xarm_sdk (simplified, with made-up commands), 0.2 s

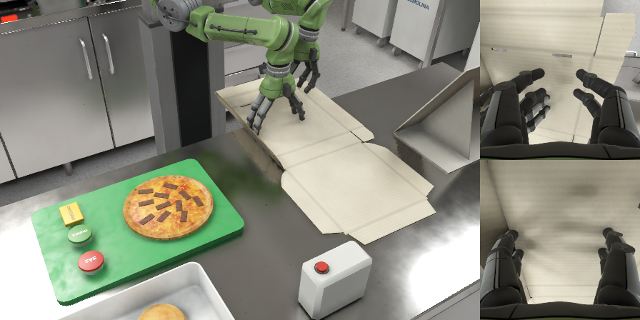R 471 7 15, 0 0 -100, 2 100 0, 126, tips 19 -74 147, 18 75 146, -18 75 146, -18 -74 147. L 392 123 47, 0 -19 -98, 1 98 -19, 48, tips 18 32 147, 18 -32 146, -18 -32 147, -18 32 147. Base. Camera 1381 -634 780, -67 39 -63, 50 86 0
right.set_servo_cartesian([471.2, 7.1, 15.0, 180.0, 0.3, 178.9])
right.set_gripper_position(850)
right.move_thumb(18.6, -73.5, 147.0)
right.move_index(18.4, 75.1, 146.5)
right.move_middle(-18.4, 75.0, 146.5)
right.move_ring(-18.4, -73.6, 146.8)
left.set_servo_cartesian([392.3, 123.2, 46.8, -169.2, 0.0, 179.3])
left.set_gripper_position(326)
left.move_thumb(18.5, 32.3, 147.1)
left.move_index(18.4, -32.0, 146.5)
left.move_middle(-18.4, -31.7, 147.0)
left.move_ring(-18.4, 31.8, 147.0)
base.move(0.0, 0.0, 0.0)

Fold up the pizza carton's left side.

right.set_servo_cartesian([470.3, -24.9, 8.3, 179.8, 0.1, 179.1])
right.move_thumb(18.5, -73.7, 147.0)
right.move_index(18.4, 73.7, 147.1)
right.move_middle(-18.4, 73.7, 147.0)
right.move_ring(-18.4, -73.8, 147.1)
left.set_servo_cartesian([393.3, 123.1, 46.5, -169.2, -0.1, 179.3])
left.set_gripper_position(324)
left.move_thumb(18.5, 32.0, 147.5)
left.move_index(18.4, -31.9, 147.0)
left.move_middle(-18.4, -32.0, 147.0)
left.move_ring(-18.4, 32.3, 147.1)
